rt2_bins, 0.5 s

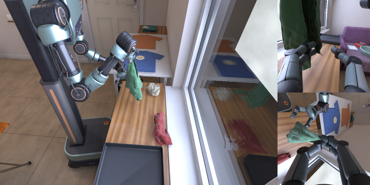R 405 -107 393, 15 70 -70, 23 66 71, 0, tips 0 -1 143, 12 0 146, -12 4 147. L 356 -68 159, 10 -99 -3, -100 -10 0, 39, tips 0 28 145, 12 -28 146, -12 -27 146. Base. Camera 328 -932 846, 11 74 -66, 99 -14 1

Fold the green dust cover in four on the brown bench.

0 129 136 128 128 128 128 255 128 128 128 128 128 128 128 128 128 134 132 128 128 128 145 200 128 125 128 128 131 128 128 131 128 128 128 128
